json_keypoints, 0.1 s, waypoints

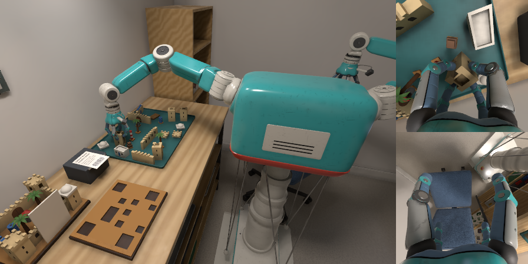R 345 -240 260, 0 0 -100, 0 100 0, 126, tips 0 -73 123, 72 0 123, 0 72 123, -72 0 123. L -47 741 65, -1 0 -100, -96 -29 1, 30, tips 0 25 124, 24 0 123, 0 -19 124, -26 0 123. Base. Camera -759 158 632, 81 22 -54, 27 -96 1
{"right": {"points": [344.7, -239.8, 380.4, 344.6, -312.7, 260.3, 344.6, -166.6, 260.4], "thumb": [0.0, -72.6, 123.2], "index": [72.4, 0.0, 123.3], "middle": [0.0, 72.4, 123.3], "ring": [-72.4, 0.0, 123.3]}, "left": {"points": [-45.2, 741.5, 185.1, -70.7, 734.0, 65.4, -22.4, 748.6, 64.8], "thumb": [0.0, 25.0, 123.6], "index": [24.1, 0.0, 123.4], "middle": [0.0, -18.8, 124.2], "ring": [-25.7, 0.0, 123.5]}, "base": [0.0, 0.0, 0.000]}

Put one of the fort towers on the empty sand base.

{"right": {"points": [344.8, -240.1, 380.1, 344.7, -313.2, 260.1, 344.7, -167.1, 260.1]}, "left": {"points": [-46.3, 741.4, 200.1, -62.6, 736.6, 80.1, -30.5, 746.0, 80.0], "thumb": [0.0, 12.0, 118.6], "index": [8.1, 0.0, 116.4], "middle": [0.0, -4.8, 116.2], "ring": [-9.7, 0.0, 116.5]}, "base": [0.0, -0.1, 0.000]}
